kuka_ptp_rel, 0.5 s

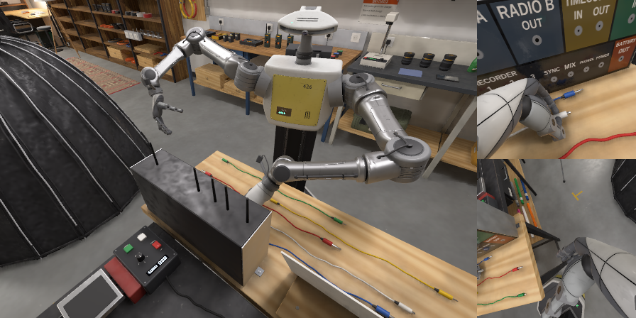R joints 88 138 -118 105 -42 63 -146, 304 -531 1021, 4 88 -47, 48 -42 -77, 104, tips 9 -10 133, 25 112 135, 7 113 135, -11 113 131. L joints 78 38 -81 101 -128 47 -94, 566 -90 875, -12 -39 -91, -96 29 1, 0, tips 18 -39 121, 19 -60 123, 7 -47 76, -11 -44 68. Torso joints 682. Base. Camera 1075 111 1576, -71 -29 -64, -36 93 -3

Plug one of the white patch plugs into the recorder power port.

R: PTP_REL {A1 0.01, A2 -0.04, A3 -0.02, A4 -0.05, A5 0.02, A6 0.01, A7 -0.01}
L: PTP_REL {A1 3.07, A2 -3.04, A3 4.07, A4 3.14, A5 -1.80, A6 12.89, A7 13.91}
L: SET_middle({middle_x 0.2, middle_y -0.1, middle_z -4.9})
L: SET_ring({ring_x 0.0, ring_y -1.2, ring_z -4.9})
